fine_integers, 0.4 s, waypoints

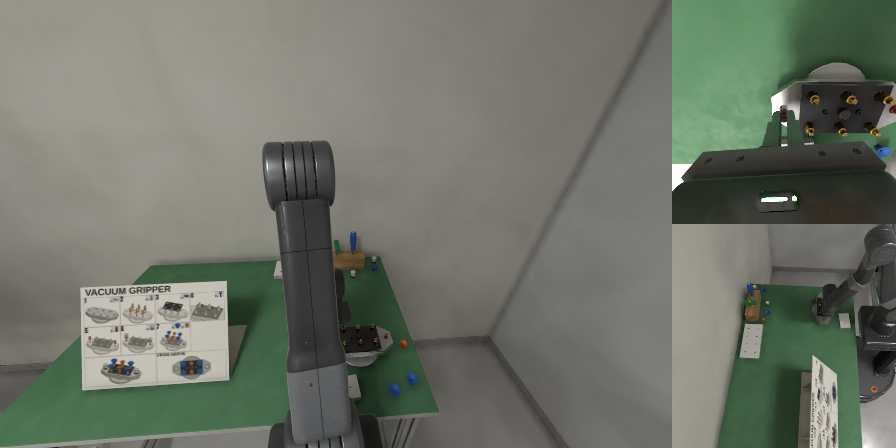R 383 -32 932, 0 0 -100, 9 -100 0, 7. Base. Camera -78 -7 1601, 87 -7 -49, -8 -100 0
38299,-3182,93242,-31357,-1435,40,748,0,0,0

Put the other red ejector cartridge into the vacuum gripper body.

38303,-3181,93234,-31365,-1437,44,0,-3,21,2
